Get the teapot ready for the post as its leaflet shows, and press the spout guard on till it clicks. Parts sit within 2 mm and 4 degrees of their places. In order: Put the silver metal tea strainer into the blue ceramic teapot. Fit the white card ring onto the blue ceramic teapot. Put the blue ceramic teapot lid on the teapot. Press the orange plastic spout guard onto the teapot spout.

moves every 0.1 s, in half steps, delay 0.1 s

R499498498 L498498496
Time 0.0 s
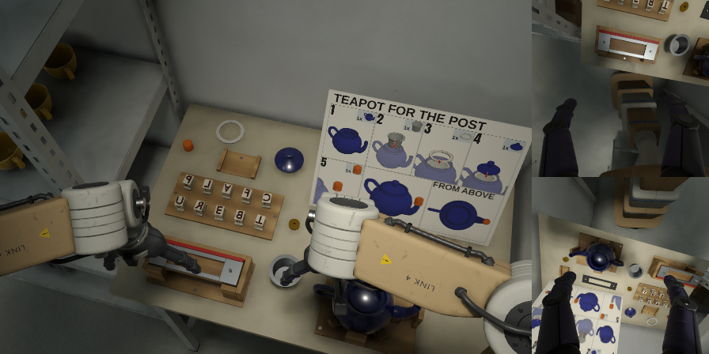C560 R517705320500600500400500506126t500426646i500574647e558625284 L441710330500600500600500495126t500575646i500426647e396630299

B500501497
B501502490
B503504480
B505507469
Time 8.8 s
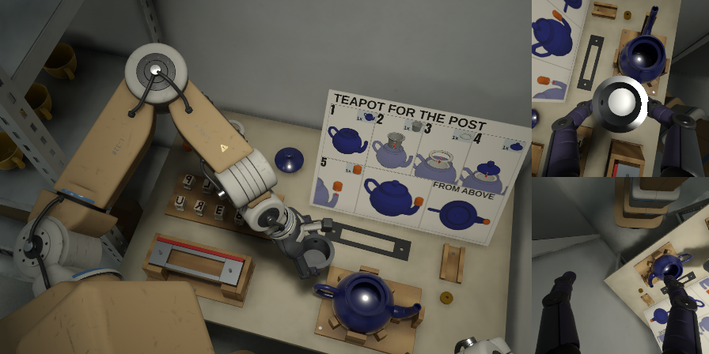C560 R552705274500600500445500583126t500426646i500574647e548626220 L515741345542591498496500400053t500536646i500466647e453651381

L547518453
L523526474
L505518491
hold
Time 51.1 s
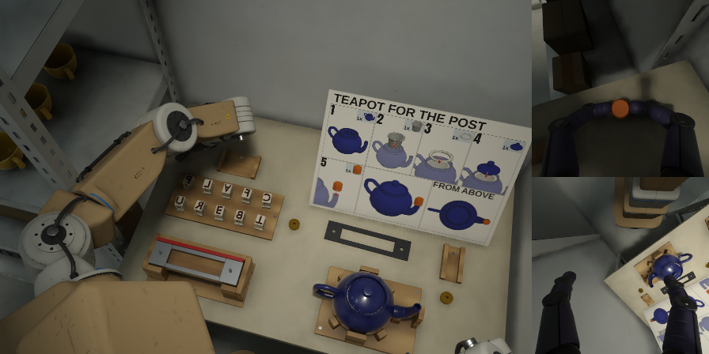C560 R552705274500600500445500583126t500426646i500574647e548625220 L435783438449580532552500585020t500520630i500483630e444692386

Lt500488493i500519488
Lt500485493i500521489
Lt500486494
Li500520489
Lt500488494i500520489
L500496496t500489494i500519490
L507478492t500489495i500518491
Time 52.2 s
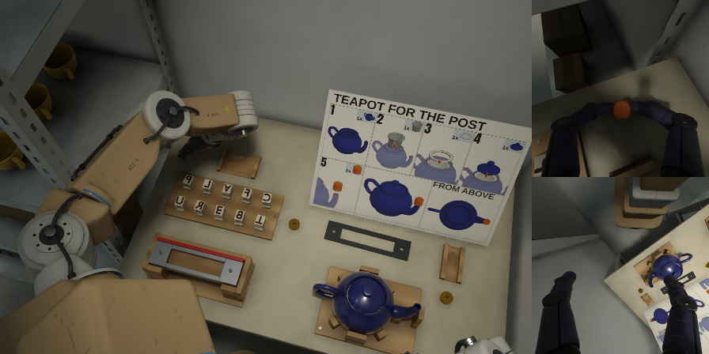C560 R552705274500600500445500583126t500426646i500574647e548625220 L440777436451580535559500581018t500520629i500485630e441686389

L603456441500560500500
L606468439501560502500i500514493
L606472439501560502500e552472479
L608476438500558500500e557470475
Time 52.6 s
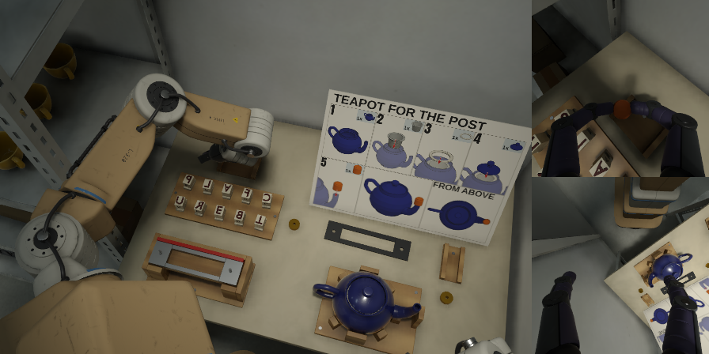C560 R552705274500600500445500583126t500426646i500574647e548625220 L462768425470580553587499550018t500520629i500485630e444677389

L606478439500558500500e548478476
L606480437498558501500e542484477
L603480436498556501500e541482475
L601480433499554498500
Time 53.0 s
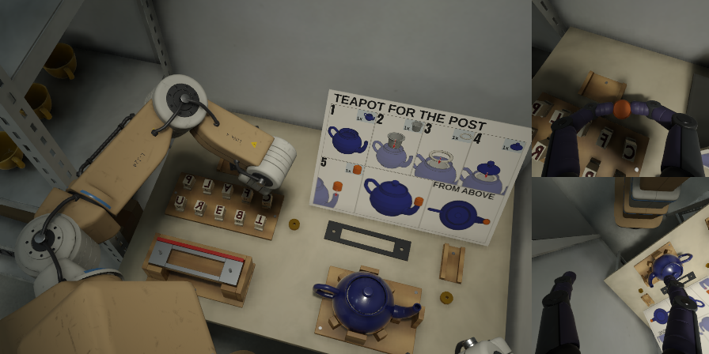C560 R552705274500600500445500583126t500426646i500574647e548625220 L485764412495580560600500509018t500520629i500485630e454672384

L599478432499554498500
L598476425500556500500e526494480
L593476423500554500500e524494480
L588474419499554498500e524486480
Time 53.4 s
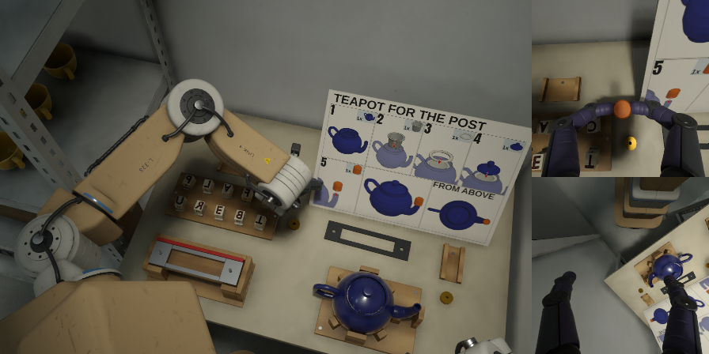C560 R552705274500600500445500583126t500426646i500574647e548626220 L508760398518580557595501469018t500520629i500485630e461669379

L585472416499552498500
L579472412499552498500
L575470407499552498500
L567470404500552500500
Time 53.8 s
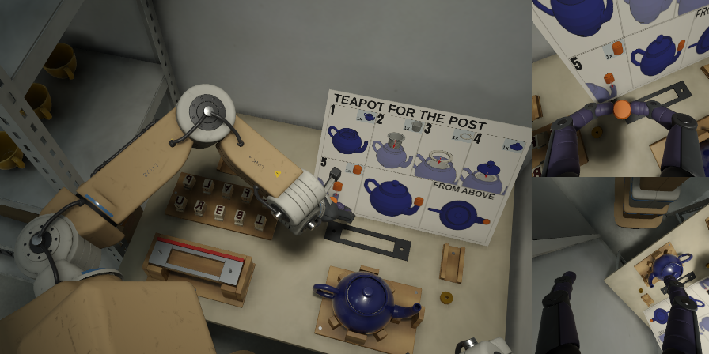C560 R552705274500600500445500583126t500426646i500574647e548625220 L527755379539580546576500435018t500520629i500485630e466665374

L564468399500552500500
L559468397499550498500
L555468392497550499500
L553472393497550499500
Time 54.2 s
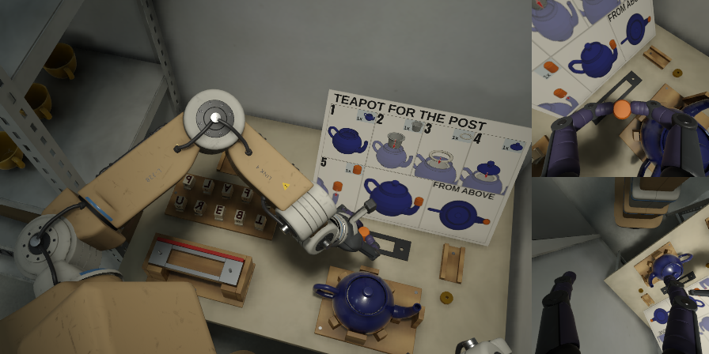C560 R552705274500600500445500583126t500426646i500574647e548625220 L542749358553580529547501412018t500520629i500485630e471662369

L554482395499548498500
L552498400499544498500e530508460
L544514412500540500500e530518460
L527526444500530500500e520526476
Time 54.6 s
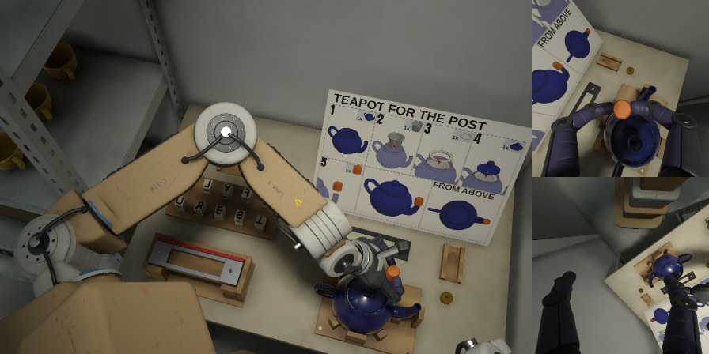C560 R552705274500600500445500583126t500426646i500574647e548625220 L553746335560580509514501401018t500520629i500485630e477661361

L512530473499520498500e508530494
L501522493e499520503
L496506502497504499500
hold
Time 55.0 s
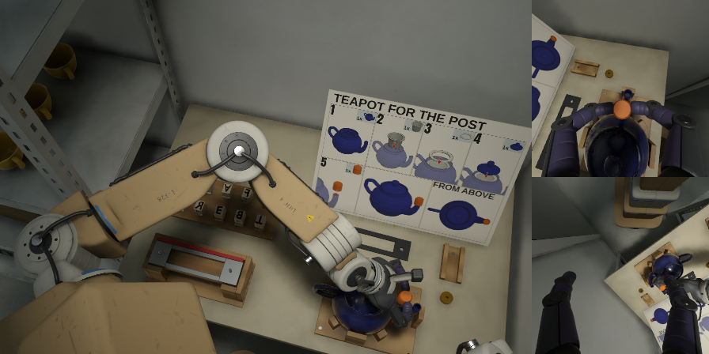C560 R552705274500600500445500583126t500426646i500574647e548625220 L558752327560580500498501400018t500520629i500485630e479665358

hold
L497498499
hold
L496500502
hold
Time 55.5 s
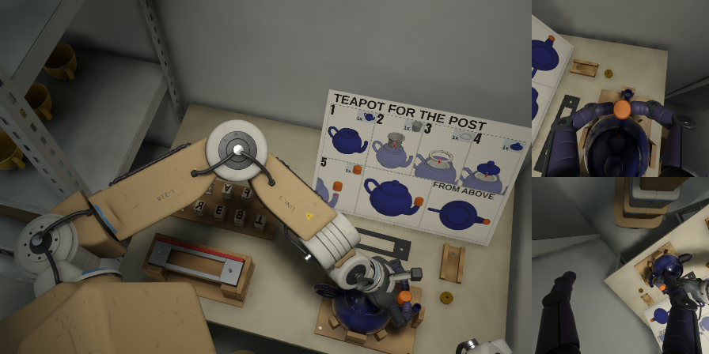C560 R552705274500600500445500583126t500426646i500574647e548625220 L558752327560580498497500400018t500520629i500485630e479666358

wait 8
L496496502
hold
hold
hold
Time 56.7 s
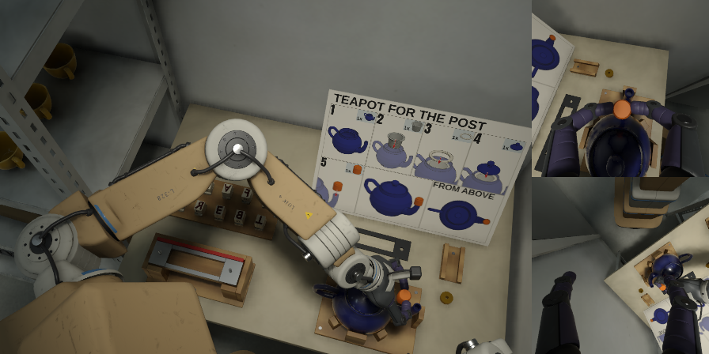C560 R552705274500600500445500583126t500426646i500574647e548625220 L558752328560580498497500400018t500520629i500485630e479666359

L516498491
L531500482
L533506481
L525512487
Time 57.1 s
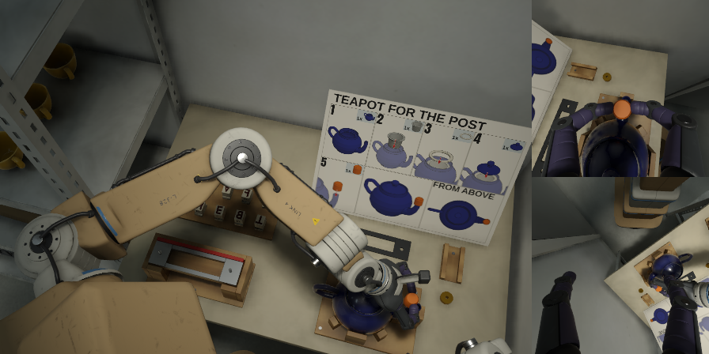C560 R552705274500600500445500583126t500426646i500574647e548625220 L562752325560580498497500400018t500520629i500485630e481667356

L510518493
L501520497
L496522502
L496520502
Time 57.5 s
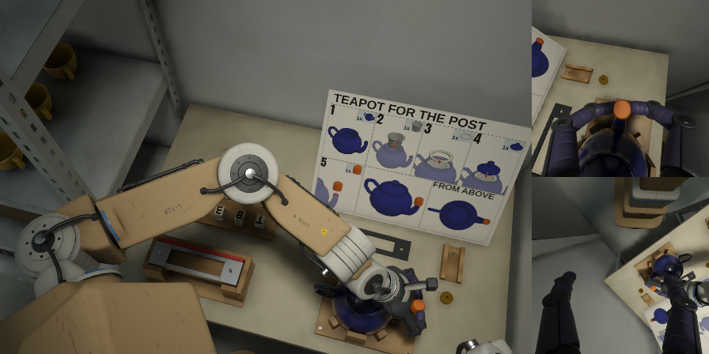C560 R552705274500600500445500583126t500426646i500574647e548625220 L565757324560580498497500400018t500520629i500485630e483671352

L496520500
L496522500t500492497i500514492
hold
L492516501501500502500t500490496i500517492
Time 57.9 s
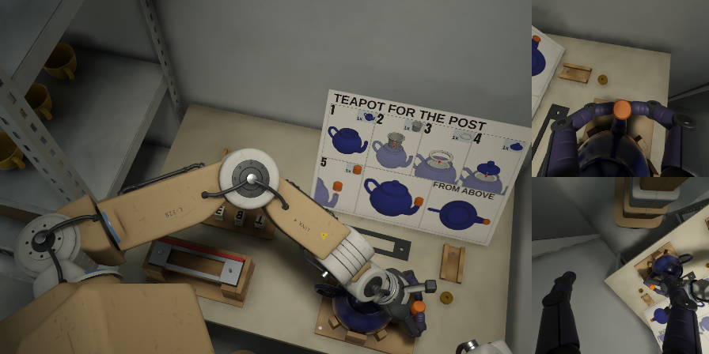C560 R552705273500600500445500583126t500426646i500574647e548625220 L565759324561579498497500400018t500520629i500485629e483673351

Lt500488495i500519490
Li500520489
L490514502t500487494
L490506502
L490498502
L492494501
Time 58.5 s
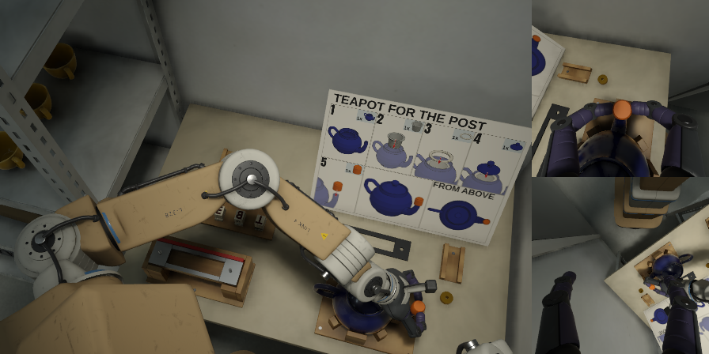C560 R552705274500600500445500583126t500426646i500574647e548626220 L565759324561579498497500400018t500520629i500485629e483673351

L494492501
hold
Lt500488494i500519489
Lt500489495i500518490
Lt500490495i500517490
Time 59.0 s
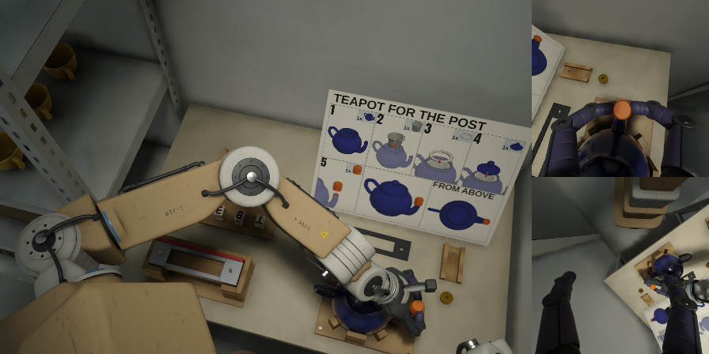C560 R552705274500600500445500583126t500426646i500574647e548625220 L565758324560580499497500400018t500520629i500485630e483672351

Lt500492496i500513493
L496498500t500497499i500505498
L496500500t500501500i500499500
Lt500503500i500497500
L496502502t500505501i500496500
Lt500509501i500489500
hold
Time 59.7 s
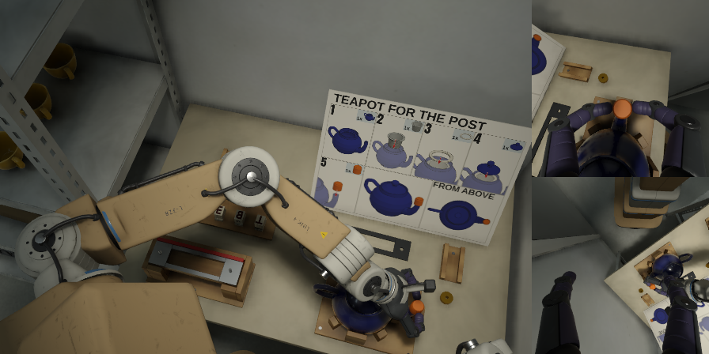C560 R552705274500600500445500583126t500426646i500574647e548625220 L565759324560580499497500400026t500524630i500481630e483673351

Lt500502500i500493500
L497496499
Lt500498500
L497494499
L497478499
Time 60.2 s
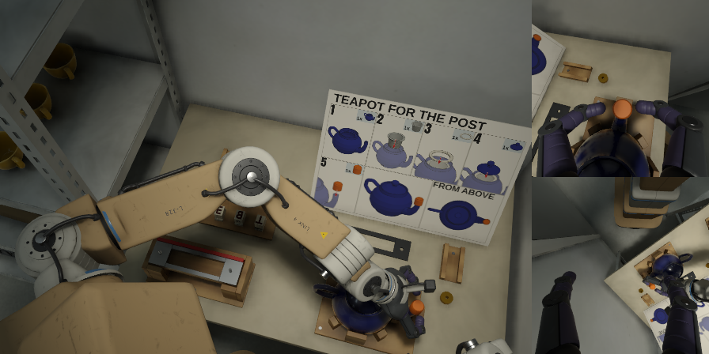C560 R552705274500600500445500583126t500426646i500574647e548625220 L565759324560580499497500400039t500528630i500473630e483673351

L498460501
L496438502
L496422502
L497418499
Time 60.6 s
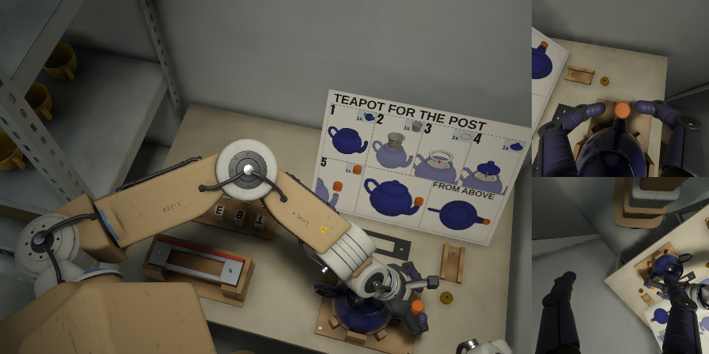C560 R552705274500600500445500583126t500426646i500574647e548625220 L565752324560580499497500400038t500528630i500473630e482667352

L497424499
L497440499
L497458499
L496480500
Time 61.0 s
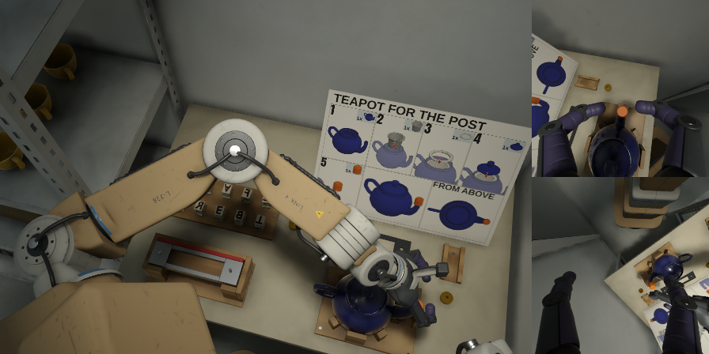C560 R552705274500600500445500583126t500426646i500574647e548625220 L565736324561580499497500400038t500528630i500473630e480657353

L498490501
hold
L497498499
hold
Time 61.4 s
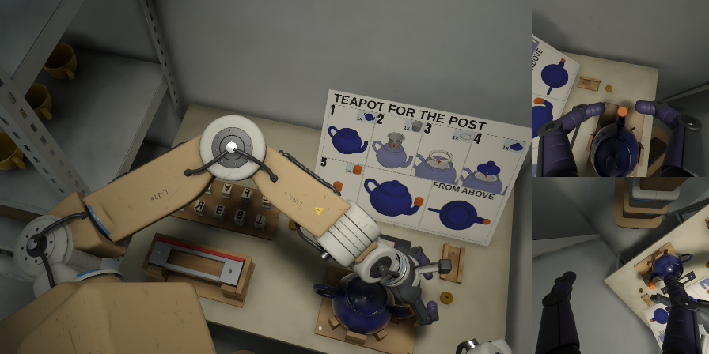C560 R552705274500600500445500583126t500426646i500574647e548625220 L565734324560580499497500400038t500528630i500473630e480656353

hold
hold
hold
hold
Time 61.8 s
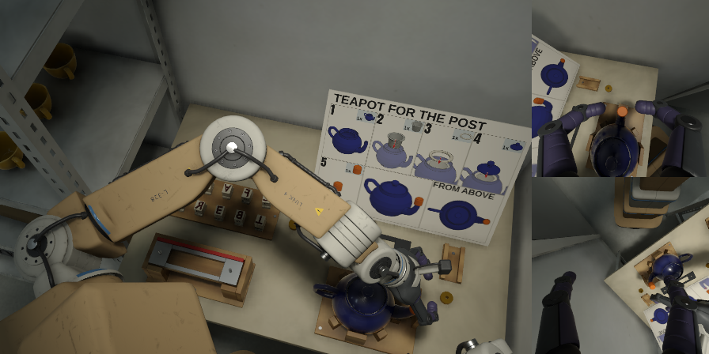C560 R552705274500600500445500583126t500426646i500574647e548625220 L565734324560580499497500400038t500528630i500473630e480656353

hold
hold
hold
hold
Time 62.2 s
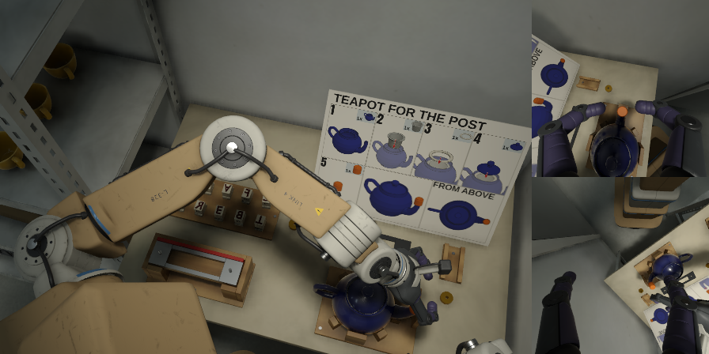C560 R552705274500600500445500583126t500426646i500574647e548625220 L565734324560580499497500400038t500528630i500473630e480656353

done
